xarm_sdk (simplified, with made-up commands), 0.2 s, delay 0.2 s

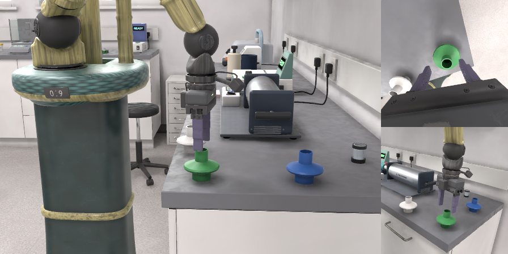R 261 390 970, 0 1 -100, 99 -16 -1, 68. Camera 1228 434 1258, -96 -7 -26, -7 100 -1
arm.set_servo_cartesian([260.8, 389.8, 970.3, -179.7, -0.3, 80.6])
arm.set_gripper_position(529)

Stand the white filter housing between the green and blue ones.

arm.set_servo_cartesian([179.2, 376.2, 995.6, -179.9, 2.0, 84.4])
